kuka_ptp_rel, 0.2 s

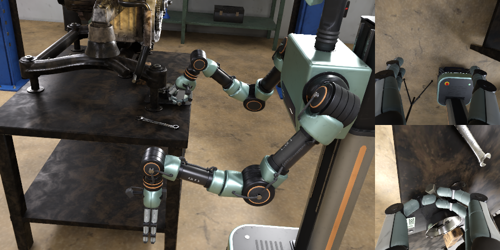R joints 14 26 117 19 -107 -6, 521 -355 795, 38 -12 -92, 90 26 34, 0, tips 0 -12 129, 12 7 131, -12 4 129. L joints 25 0 81 0 -105 90, 544 238 652, 0 0 -100, 0 -100 0, 126, tips 0 75 145, 12 -74 147, -12 -74 147. Torso joints 563. Camera 441 1117 1517, 1 -87 -49, -100 -5 6

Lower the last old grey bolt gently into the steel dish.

R: PTP_REL {A1 -2.12, A2 14.76, A3 -0.77, A4 16.96, A5 5.55, A6 7.37}
R: GRIP(0.0)
R: SET_index({index_x 0.0, index_y -0.9, index_z -0.7})
